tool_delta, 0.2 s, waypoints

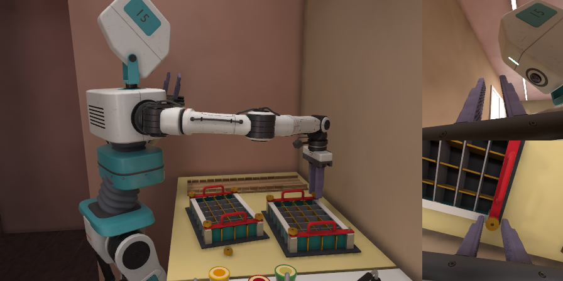R 373 449 1120, 0 100 0, -19 0 98, 35. L -145 17 1263, 27 -74 -61, -96 -14 -26, 30. Base. Camera 1347, -1 21 98, 100 3 0

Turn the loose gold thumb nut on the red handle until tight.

R500500500501500478483 B500500500
